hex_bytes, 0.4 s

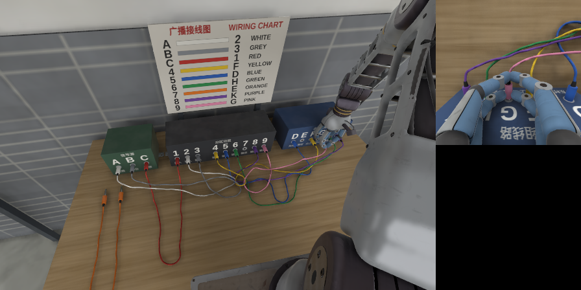R 439 582 567, 0 100 0, -98 1 -21, 0, tips 19 -2 146, 18 9 147, -18 12 144, -18 -12 144. Base. Head -10 47. Camera 637, 0 73 69, 100 0 0

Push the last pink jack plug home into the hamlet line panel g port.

7FC8017F1800800800F587F67168268008C982780085B81E8007A4822800800800800800
